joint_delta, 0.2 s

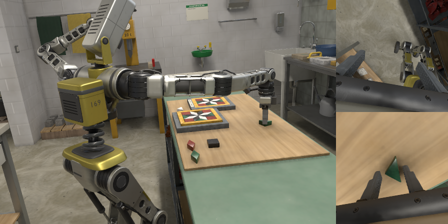R joints 83 49 -83 39 -95 88 -118, 540 -501 901, 0 0 -100, 95 32 0, 46. L joints 169 71 -129 114 -54 115 -138, 282 339 1179, 0 0 -100, 0 -100 0, 110. Torso joints 393. Base. Camera -665 -974 1368, 71 63 -31, 64 -76 -8

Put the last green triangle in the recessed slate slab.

R500500500500500500500473 B500500500
